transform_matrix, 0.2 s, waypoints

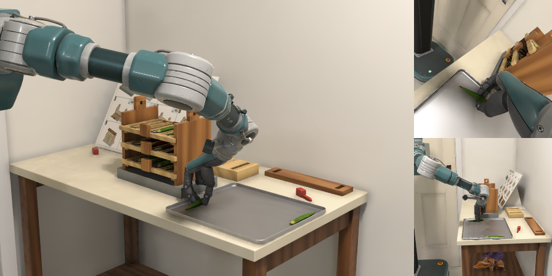R 455 -288 799, 1 0 -100, -12 99 0, 14, tips 15 32 125, 23 61 125, 7 61 125, -9 40 66, -21 39 60. Base. Camera -655 -1295 1342, 72 64 -25, 66 -75 0
matrix: -0.993 -0.116 0.009 0.455 -0.116 0.993 -0.001 -0.288 -0.009 -0.002 -1.000 0.799; gripper: 0.014; thumb: 0.015 0.032 0.125; index: 0.023 0.061 0.125; middle: 0.007 0.061 0.125; ring: -0.009 0.040 0.066; little: -0.021 0.039 0.060
base: 0.000 0.000 0.000

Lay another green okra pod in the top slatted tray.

matrix: -0.993 -0.117 0.007 0.453 -0.117 0.993 0.002 -0.288 -0.007 0.001 -1.000 0.796; gripper: 0.000; thumb: 0.015 0.035 0.124; index: 0.023 0.057 0.125; middle: 0.007 0.057 0.125; ring: -0.009 0.040 0.065; little: -0.021 0.039 0.059
